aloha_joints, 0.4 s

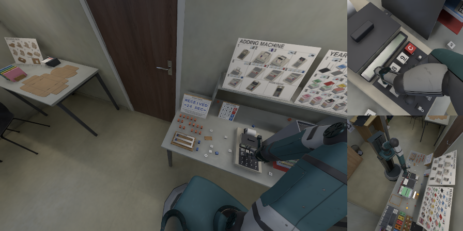R joints 5 38 127 1 69, 487 -1 75, 4 56 -83, 35 -78 -51, 0, tips 66 46 112, 21 48 121, 5 38 105. Torso joints 708. Base. Camera -2 218 851, 46 36 -81, 62 -79 0
[0.088, 0.667, 2.216, 0.012, 1.208, 0.00, 0.066, 0.046, 0.112, 0.021, 0.048, 0.121, 0.005, 0.038, 0.105, 0.708, 0.000, 0.000, 0.000]

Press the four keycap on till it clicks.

[0.088, 0.713, 2.198, -0.017, 1.208, 0.00, 0.064, 0.045, 0.113, 0.021, 0.048, 0.121, 0.006, 0.038, 0.105, 0.708, 0.000, 0.000, 0.000]
